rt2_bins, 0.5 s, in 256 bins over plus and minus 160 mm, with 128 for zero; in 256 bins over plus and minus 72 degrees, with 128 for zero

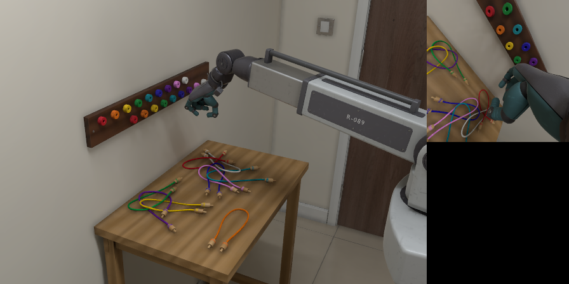R 747 -236 254, -3 -26 -97, 100 5 -5, 11, tips 17 26 104, 18 69 105, 7 36 87, -9 31 78, -18 32 70. Base. Camera 163 992 784, 37 -83 -42, -91 -41 1

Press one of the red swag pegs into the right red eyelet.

0 132 48 63 123 129 129 224 128 128 128 128 128 128 128 128 128 128 128 128 128 128 128 128 128 128
